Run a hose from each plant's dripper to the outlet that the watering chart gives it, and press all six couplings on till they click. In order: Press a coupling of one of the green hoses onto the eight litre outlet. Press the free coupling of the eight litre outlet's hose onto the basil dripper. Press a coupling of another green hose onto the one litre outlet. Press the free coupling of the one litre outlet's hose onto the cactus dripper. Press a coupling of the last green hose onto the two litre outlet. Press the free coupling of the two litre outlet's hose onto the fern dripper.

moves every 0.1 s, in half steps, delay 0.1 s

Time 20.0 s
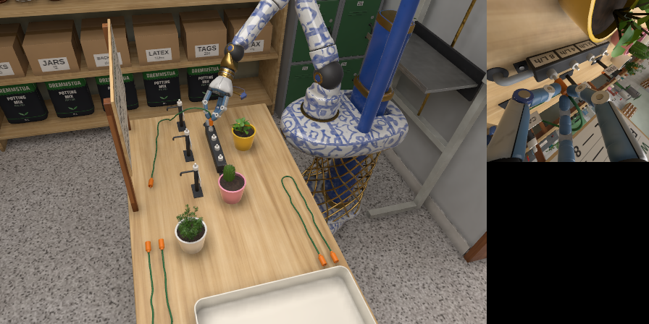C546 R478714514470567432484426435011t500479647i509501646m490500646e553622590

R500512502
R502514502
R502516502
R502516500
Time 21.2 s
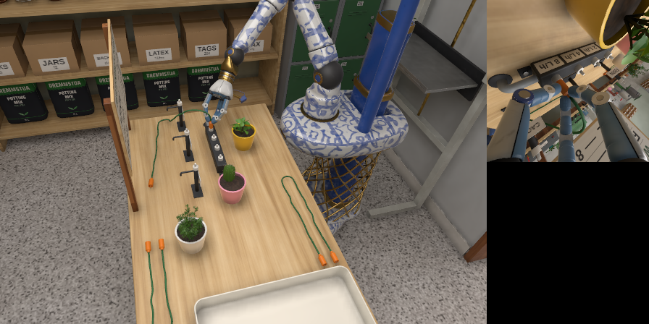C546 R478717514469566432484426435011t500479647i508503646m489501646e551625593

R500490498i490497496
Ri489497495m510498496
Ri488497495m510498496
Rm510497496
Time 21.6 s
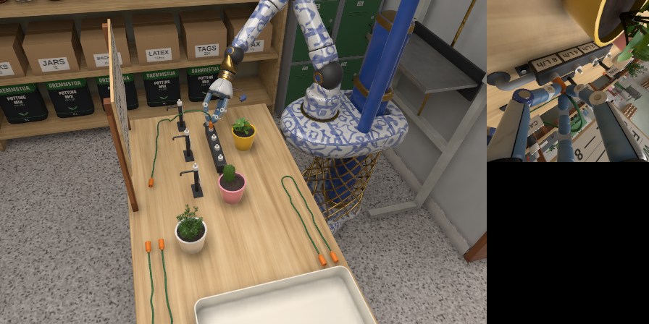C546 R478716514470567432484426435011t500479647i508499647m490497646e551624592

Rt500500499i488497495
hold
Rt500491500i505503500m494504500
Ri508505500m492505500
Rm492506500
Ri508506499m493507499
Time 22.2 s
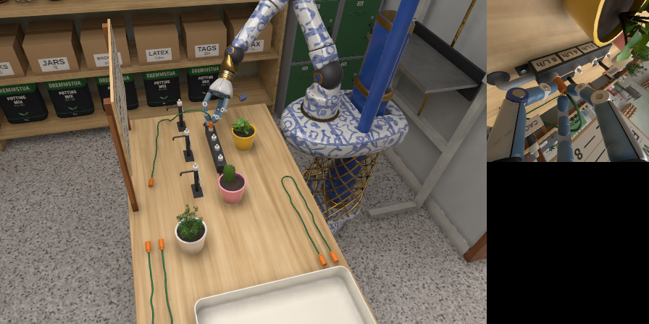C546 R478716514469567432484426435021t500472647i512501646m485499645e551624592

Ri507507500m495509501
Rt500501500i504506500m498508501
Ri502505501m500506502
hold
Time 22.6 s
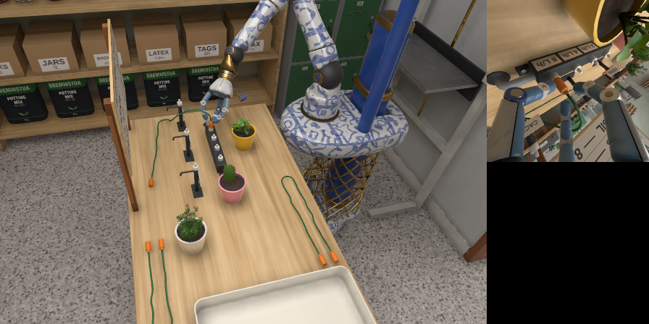C546 R478716514469567432484426435031t500471647i519508646m480508646e551624592

Ri499502500m501502500
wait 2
R501494504
R504488509
R507482516
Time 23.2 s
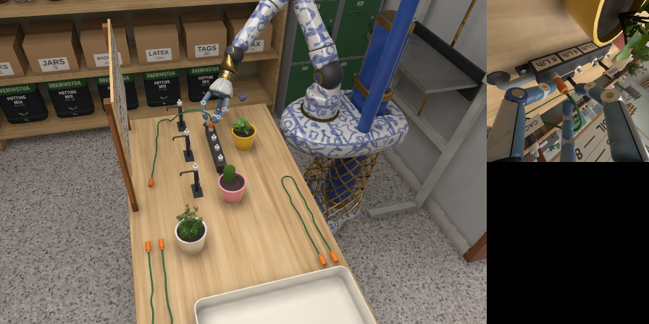C546 R478715514470567432484426435031t500471647i518511646m482510646e552623592

R510474522
R511468527
R514462531
R515456538
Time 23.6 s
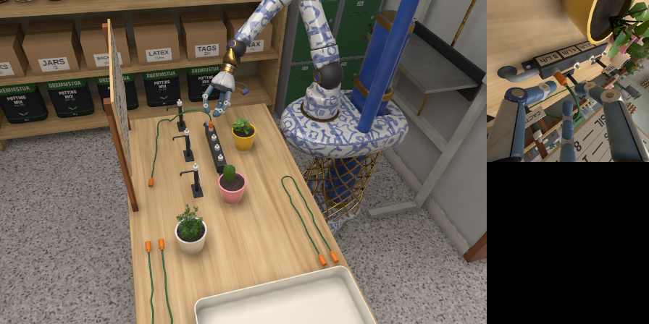C546 R480710518469567432484426435031t500471647i518511646m482510646e558620591

R518450542
R520448543e554470472
R518448542498500498500
R510452530497502495500
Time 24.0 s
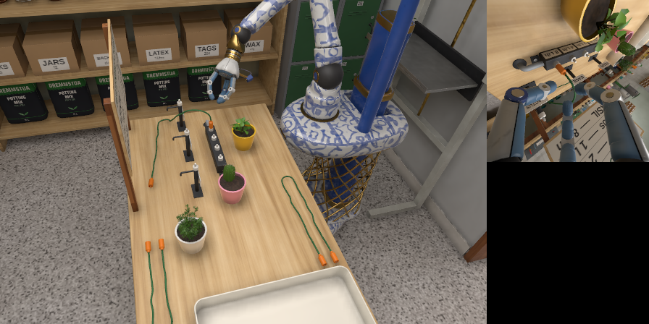C546 R484700527469567432484426434031t500471647i518511646m482510646e570614587

R497460516495506493500
R483468493494512487500
R472476474494518480500
R461482460491526474500
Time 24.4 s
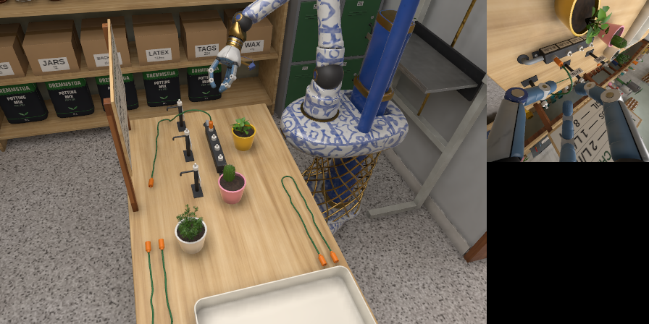C546 R484691530470567432477426437031t500471647i518511646m482510646e574610580

R456484453490532468500
R454488451488538465500
R455492449487542463500
R457494449485544461500
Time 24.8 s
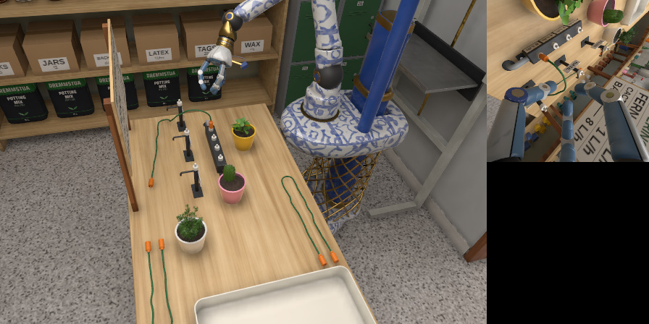C546 R476688521471569434448430450031t500471647i518511646m482510646e567610575

R458496451487544461500
R460498454487546461500
R464498454487546461500
R466500455485546461500
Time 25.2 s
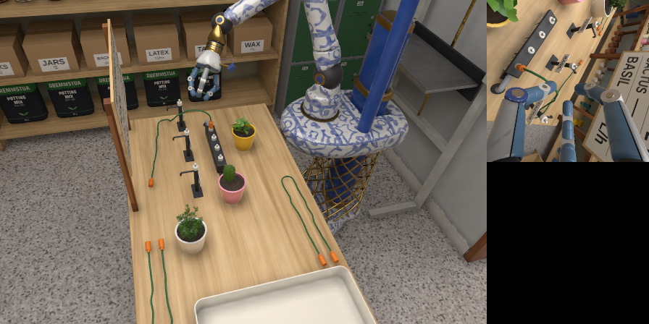C546 R467688511471571436418447478031t500471647i518511646m482510646e558611570

R465502457487546461500
R467502459487546463500
R467504457487546463500
R467506457487546463500
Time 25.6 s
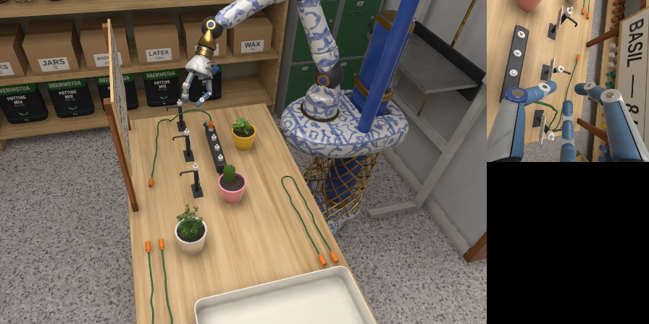C546 R460688502472574439405472511031t500471647i518511646m482510646e550613564

R467508459487546463500
R469508459486548465500
R471510460488548465500
R469512458488548465500
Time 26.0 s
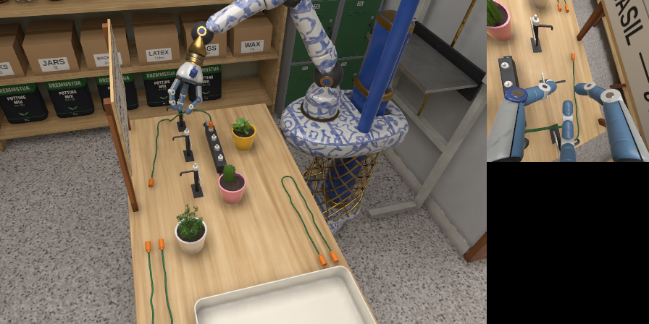C546 R453690493472576441410501543031t500471647i518511646m482510646e543617557

R469516458488548465500
R471518460486550465500
R471520458486550465500
R471524460488548467500
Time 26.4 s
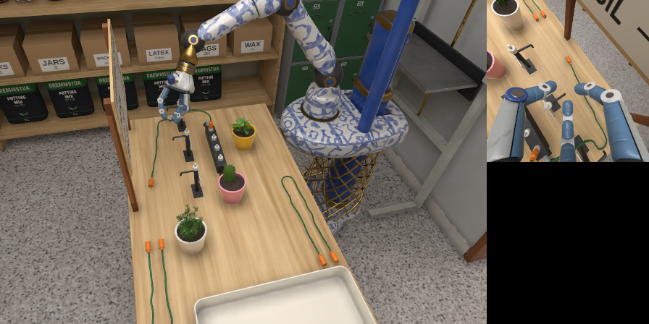C546 R447693484473578444434527570031t500471647i518511646m482510646e537621549

R471528458488548467500
R473532458488550469500
R475536461488550469500
R475544461488550467500
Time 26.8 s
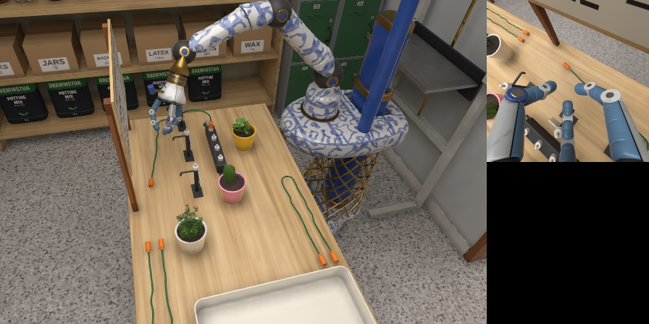C546 R441699475473580446470546583031t500471647i518511646m482510646e530627540

R477548463488548469500
R478550465489546473500
R482548468490542476500
R485548473494534480500
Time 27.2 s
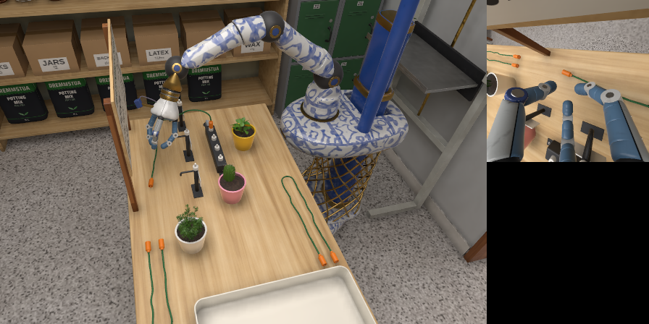C546 R436709467474582449511556582031t500471647i518511646m482510646e525635531

R486544477495528485500
R489536484494520489500
R494530489496514491500
R496524491499508496500
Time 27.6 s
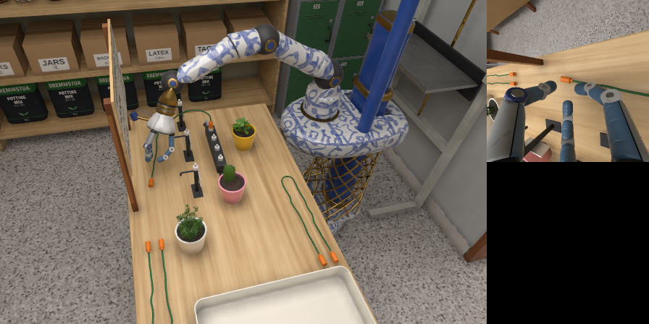C546 R433718462474583450535556575031t500471647i518511646m482510646e521643525

R498520491
hold
hold
hold
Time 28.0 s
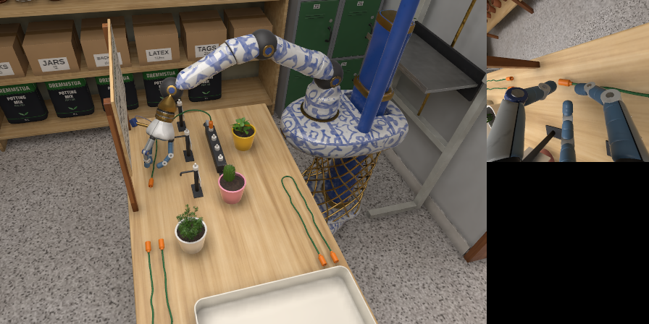C546 R433723461474583451539556573031t500471647i518511646m482510646e520646523

hold
hold
R500512492
R499524482
R499534475500502500500
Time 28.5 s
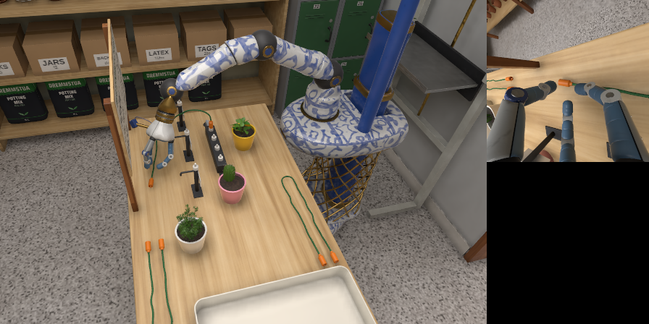C546 R433724460474583451539556573031t500471647i518511646m482510646e520646523

R497538475
R494536480
R490530486
R492522490
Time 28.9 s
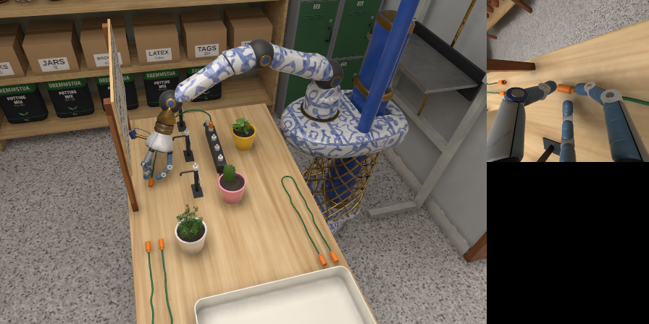C546 R431732455473583451539556573031t500471647i518511646m482510646e518652519

R495516493
R496508497
Ri501500501
Ri502501501m500501501
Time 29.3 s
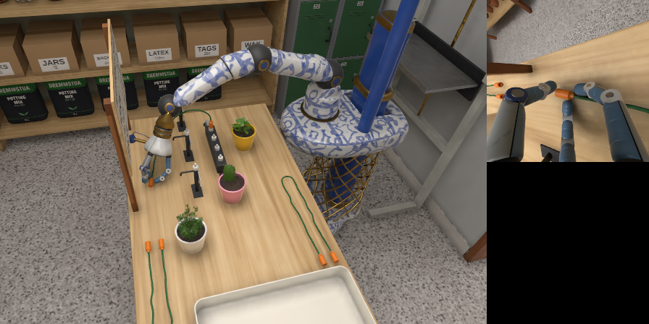C546 R430734454473583451539556573030t500471647i517510646m482510646e517656518

Ri503502502m501502502
Rt500504500i492496501m509497501
Ri486492495m515494495
R500504500i487493495
Ri492498496m509497496
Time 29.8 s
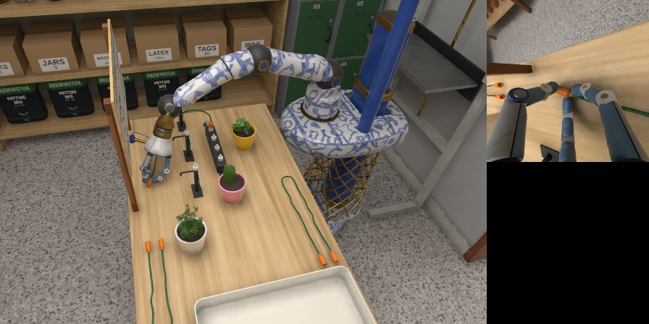C546 R430734454473583451539556573017t500475647i511505646m490506646e517656518

Ri494498497m508498496
Rm508498497
hold
Ri493499497
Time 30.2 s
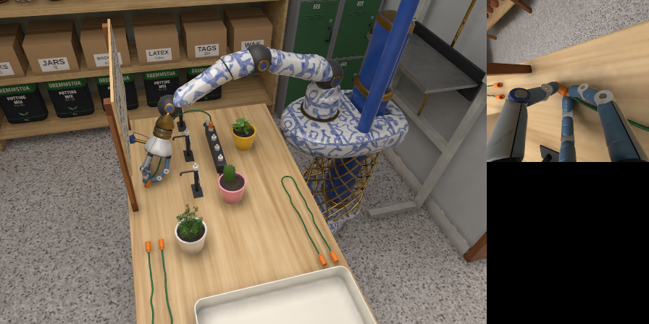C546 R430735454473583451539556573015t500475647i510504645m491504645e517656518

Rm507499497
hold
hold
R502492500
R504484501
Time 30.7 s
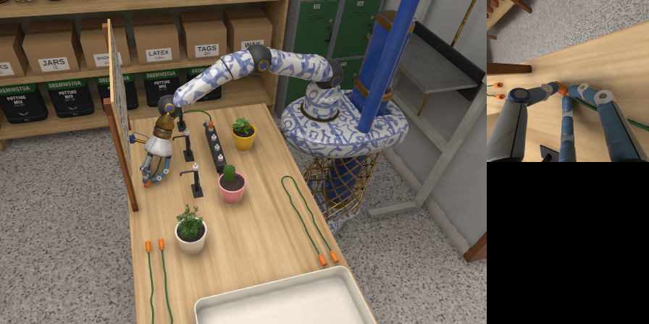C546 R430734454473583451539556573015t500475647i511504645m491504645e517656518

R510478502
R517476505
R521474506
R521474506
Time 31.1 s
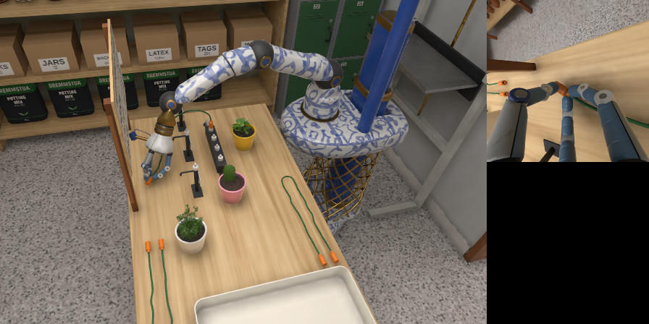C546 R432731454473583451539556573015t500475647i511504645m491504645e519652519

R514484503
R506492501
hold
hold
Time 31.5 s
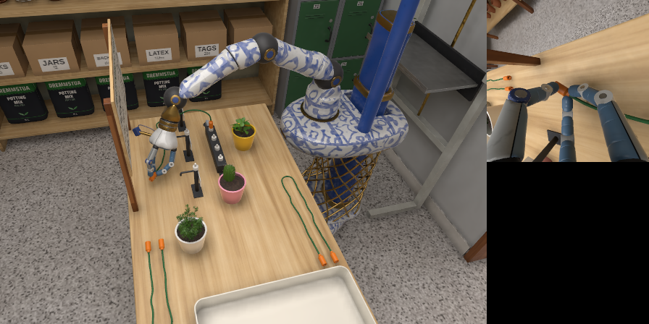C546 R435727455473583451539556573015t500475647i511504645m491504645e521647520

R502488502502498502500
R504476503505494505500
R509466506510490512500
R513462509515488517500
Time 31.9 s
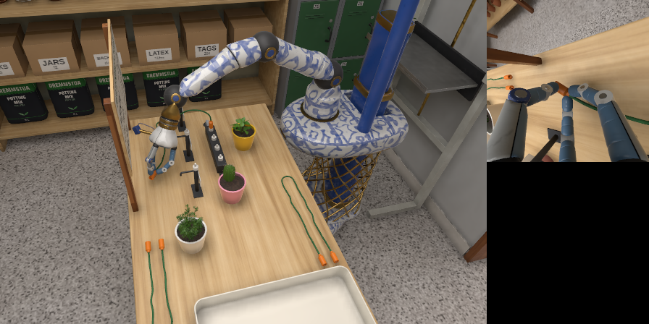C546 R436725456473583452537556574015t500475647i511504645m491504645e522645520

R517460516520484522500
R521458518526478525500
R523456521531474528500
R525456521537472531500
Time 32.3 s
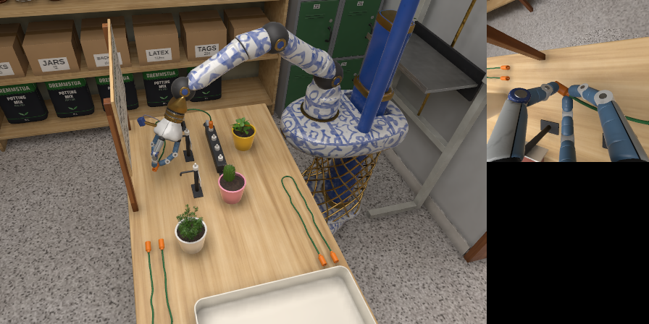C546 R439717459465584459519549585015t500475647i511504645m491504645e529636519

R526460521539470532500
R526462521541470532500
R526464521543470531500
R525466521546472527500
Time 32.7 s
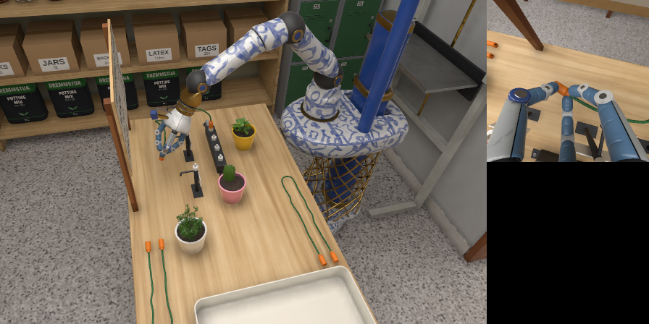C546 R443708463452584472491526596015t500475647i511504645m491504645e541627517

R525466521546472525500
R525468521546472525500
R526468521548474523500e552482483
R526470521549474522500e552486483
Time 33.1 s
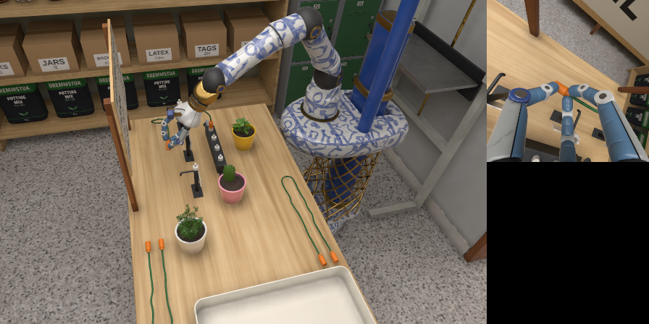C546 R448701468441579487469492595015t500475647i511504645m491504645e552622513

R526472523549476522500e552488481
R530470524551476520500e554490482
R532470526552478518500
R534474527552478516500
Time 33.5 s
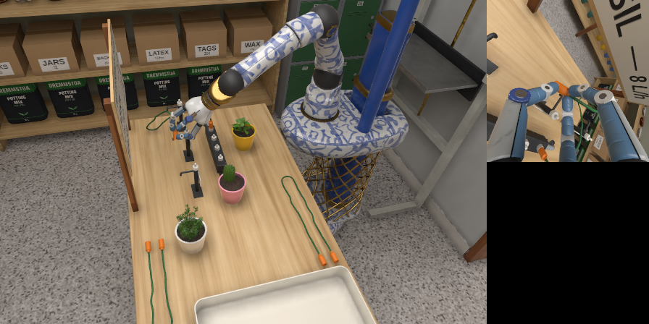C546 R454695473430571501456455578015t500475647i511504645m491504645e563618510

R535480529548482513500
R533484529542486512500
R527492532537488509500
R518500532531490508500
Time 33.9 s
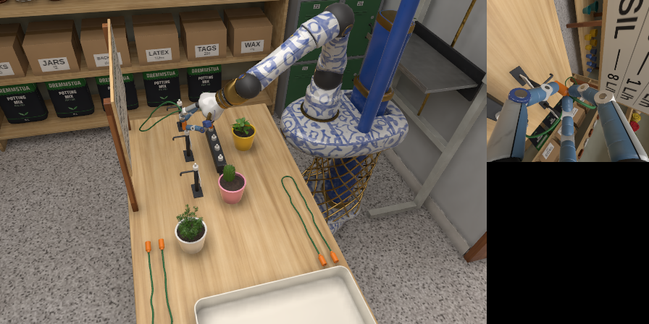C546 R461690480422561513453429552015t500475647i511504645m491504645e573617509

R503506525524494504500
R493510517516496503500
R486510512508498501500
R488508508504500501500
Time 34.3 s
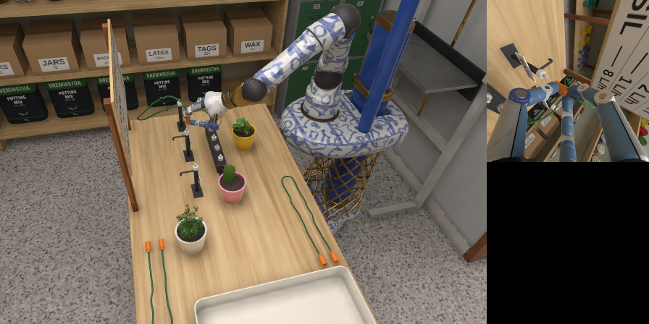C546 R462690485419555519453419536015t500475647i511504645m491504645e576617507

R493502503
hold
hold
R500500500
